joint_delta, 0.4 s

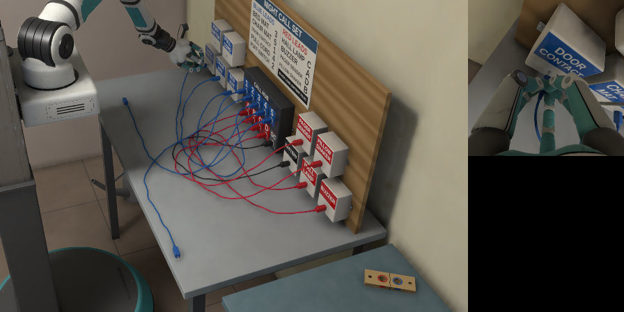R joints -48 72 73 84 -37 62, 671 444 62, 79 -4 -62, -24 -94 -25, 6, tips 0 -9 141, 6 -2 139, 6 8 141, -2 13 143, -11 -9 144. Torso joints 791. Base. Camera -97 -1507 1201, 35 72 -60, 92 -40 5

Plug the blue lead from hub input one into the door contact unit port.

R507509480506505485511t500519485i476508478m483477475r514469471l531518470 B500500500
